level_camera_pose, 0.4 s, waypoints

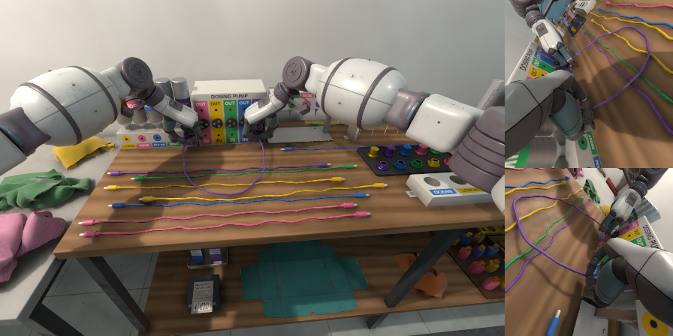R 23 410 691, 1 96 28, -100 2 -2, 0, tips 25 49 134, 31 66 136, 8 55 82. L -219 413 668, -7 97 22, -99 -5 -10, 0, tips 25 -46 133, 28 -64 134, 9 -55 88. Base. Head -5 38. Camera 1248, 0 62 79, 100 0 0
R506602423501596528400502498000t500500500i500500500m500500500 L445603417493597522401495490000t500500500i500500500m500500500 B500500500 E500500

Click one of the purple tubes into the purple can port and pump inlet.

R506603423501596527400502498002t499491499i495511500m500498509 L445603416493597522401495490003t499504500i498489501m500500504 B501500499
